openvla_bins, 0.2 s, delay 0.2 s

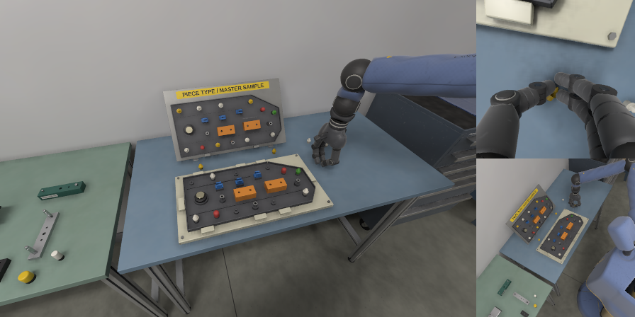R 347 9 848, 0 70 71, -35 -67 66, 0, tips 0 -12 176, 15 7 177, -15 11 178. Head -2 43. Camera 595, 0 -73 -68

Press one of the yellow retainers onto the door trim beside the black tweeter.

128 124 124 128 128 128 1 128 128 128 128 128 128 128 128 128 128 128
